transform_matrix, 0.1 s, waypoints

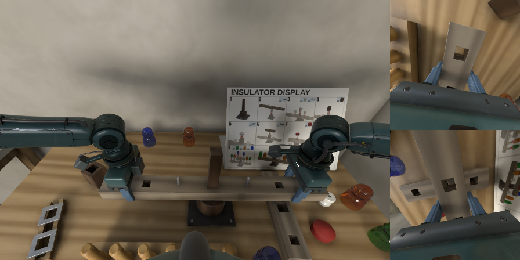R 378 -275 93, 0 0 -100, 100 -1 0, 54. L 382 177 91, -1 -1 -100, 100 -1 -1, 54. Base. Head 0 40. Camera 115 0 532, 76 0 -64, 0 -100 0
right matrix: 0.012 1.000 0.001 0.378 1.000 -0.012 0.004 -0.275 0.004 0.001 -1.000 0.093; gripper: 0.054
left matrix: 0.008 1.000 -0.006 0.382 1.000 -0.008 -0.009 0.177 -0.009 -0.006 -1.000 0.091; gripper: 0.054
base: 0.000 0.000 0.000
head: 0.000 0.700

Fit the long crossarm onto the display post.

right matrix: 0.011 1.000 0.008 0.378 1.000 -0.011 0.007 -0.277 0.008 0.008 -1.000 0.092; gripper: 0.066
left matrix: 0.008 1.000 -0.006 0.382 1.000 -0.008 -0.005 0.178 -0.005 -0.006 -1.000 0.089; gripper: 0.066
head: 0.003 0.702
